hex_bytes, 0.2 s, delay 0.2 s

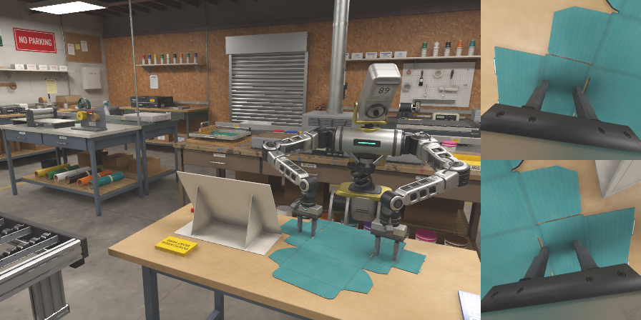R 279 622 1308, 0 100 0, -80 0 60, 50. L 533 622 1115, -1 100 -1, -79 0 61, 49. Base. Camera 638, 0 23 97, 100 0 0

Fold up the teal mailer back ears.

85C72E8017F980275B8BA7957337FF8118097598BD800800800
